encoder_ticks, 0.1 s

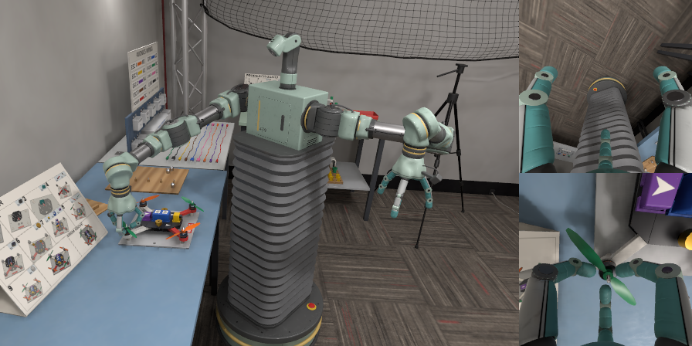R joints 76 6 -80 21 -135 100 60, 658 -186 53, -5 -4 -100, -25 97 -2, 31, tips 0 -23 133, 21 12 132, -21 12 132. L joints 93 110 -70 114 -138 143 -43, 204 579 304, 0 0 -100, 99 15 0, 142, tips 0 82 147, 71 -41 147, -71 -41 147. Torso joints 410. Base. Camera 1245 873 810, -71 -57 -41, -65 76 6
2908,2114,1133,2292,516,3181,2736,31,0,-23,133,21,12,132,-21,12,132,3105,3303,1247,3342,477,3677,1560,142,0,82,147,71,-41,147,-71,-41,147,410,0,0,2048

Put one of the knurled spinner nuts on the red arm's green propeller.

2911,2121,1131,2307,515,3189,2741,31,0,-23,133,20,12,132,-21,12,132,3105,3303,1247,3342,477,3677,1560,142,0,82,147,71,-41,147,-71,-41,147,410,0,0,2048
